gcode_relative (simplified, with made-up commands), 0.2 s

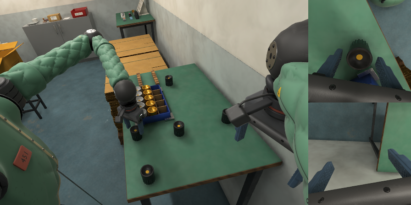R 654 -379 319, 0 0 -100, 0 100 0, 110. L 506 88 64, 0 0 -100, -49 87 0, 68. Base. Camera 396 -490 638, 29 74 -61, 89 -44 -12

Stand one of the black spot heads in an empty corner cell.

T1 G91 G1 X0.3 Y0.1 Z-0.2
T2 G91 G1 X-0.3 Y0.0 Z-5.2 A0.1 B-0.3 C0.0 S67.8
